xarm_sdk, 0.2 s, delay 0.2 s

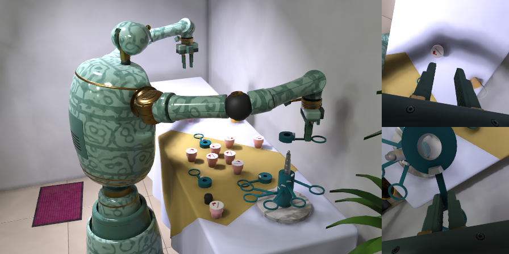R 558 -535 266, 0 0 -100, 57 82 0, 9. L 596 382 305, 0 -1 -100, 100 -9 0, 30. Base. Camera -465 -1437 928, 46 78 -43, 86 -52 -2
right.set_servo_cartesian([557.8, -535.3, 266.0, -179.9, 0.2, 145.1])
right.set_gripper_position(72)
left.set_servo_cartesian([595.8, 382.5, 305.4, -180.0, 0.5, 84.9])
left.set_gripper_position(234)
base.move(0.0, 0.0, 0.0)

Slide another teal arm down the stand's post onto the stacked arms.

right.set_servo_cartesian([520.2, -585.8, 258.3, -179.9, 0.0, 145.0])
right.set_gripper_position(1)
left.set_servo_cartesian([595.4, 382.0, 305.8, -180.0, 0.5, 84.9])
base.move(0.0, 0.1, 0.0)
